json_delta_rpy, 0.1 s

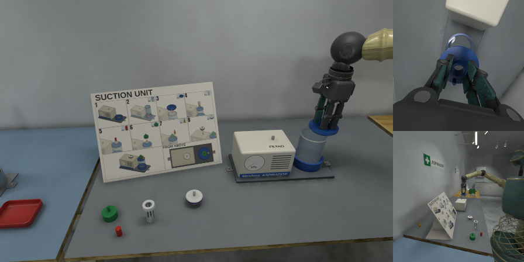R 753 2 188, 0 0 -100, 99 12 0, 31. Base. Camera 30 380 597, 84 5 -54, 6 -100 -1

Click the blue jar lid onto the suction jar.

{"arm": {"position": {"x": -0.5, "y": 8.0, "z": -0.3}, "grip": 0.00}}
